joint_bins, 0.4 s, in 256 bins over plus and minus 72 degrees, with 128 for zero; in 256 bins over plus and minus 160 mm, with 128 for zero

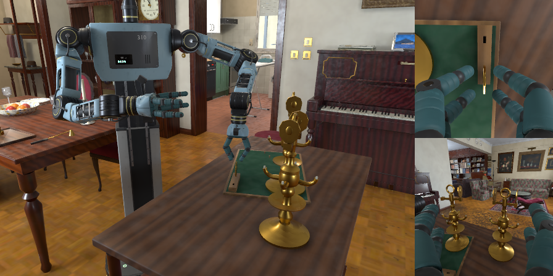R joints 25 8 -34 89 96 -38 21, 529 116 379, 32 95 6, 95 -32 0, 112, tips 19 -66 131, 19 66 131, -19 66 131, -19 -66 131. L joints 5 74 -36 110 63 -60 94, 380 359 121, 12 -7 -99, -47 -88 0, 24, tips 19 20 131, 19 -20 131, -19 -20 131, -19 20 131. Torso joints 823. Base. Camera 1403 -46 570, -91 25 -32, 27 96 0

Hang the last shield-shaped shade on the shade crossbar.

128 128 128 128 128 128 128 255 128 128 128 128 128 128 128 128 128 128 128 128 129 121 126 122 124 129 126 55 128 128 128 128 128 128 128 128 128 128 128 128 128 128 128 128
